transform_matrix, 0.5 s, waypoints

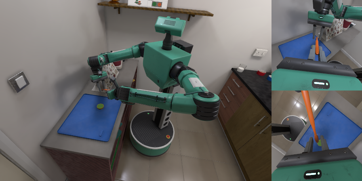R 568 -59 283, -6 30 -95, 99 12 -2, 26. L 554 60 345, 11 -86 -49, -99 -12 1, 11. Base. Camera 783 695 900, -44 -64 -63, -85 52 7
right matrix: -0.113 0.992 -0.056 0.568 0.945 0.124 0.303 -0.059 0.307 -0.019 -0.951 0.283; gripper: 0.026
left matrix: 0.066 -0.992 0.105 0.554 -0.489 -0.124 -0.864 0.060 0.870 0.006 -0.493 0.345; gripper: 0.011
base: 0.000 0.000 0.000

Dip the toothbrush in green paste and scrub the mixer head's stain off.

right matrix: -0.113 0.992 -0.056 0.568 0.945 0.124 0.303 -0.059 0.308 -0.019 -0.951 0.283; gripper: 0.000
left matrix: 0.066 -0.992 0.105 0.555 -0.488 -0.124 -0.864 0.061 0.870 0.006 -0.493 0.345; gripper: 0.000
